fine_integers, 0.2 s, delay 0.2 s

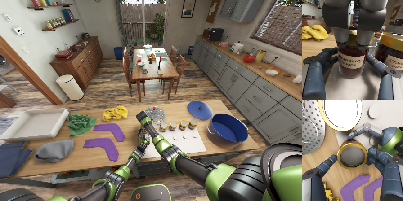R 613 2 978, -9 1 -100, -99 9 9, 76, tips 0 -47 145, 12 46 147, -12 46 147. L 604 1 918, 99 -2 -13, -2 -100 0, 61, tips 0 39 145, 12 -40 147, -12 -40 146. Base. Camera 115 -9 1834, 70 -8 -71, -11 -99 0
61299,175,97788,20720,-22776,-989,7555,0,-4688,14507,1151,4595,14677,-1151,4558,14664,60377,64,91838,23559,-233,20605,6121,0,3858,14476,1151,-3976,14671,-1151,-3971,14644,0,0,0

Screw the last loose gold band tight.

61460,106,97740,23807,-18996,-1173,7531,0,-4718,14506,1151,4575,14673,-1152,4620,14678,60401,84,91828,23561,-226,20601,4648,0,852,13616,1152,-1376,14171,-1152,-1466,14151,-3,-9,-2
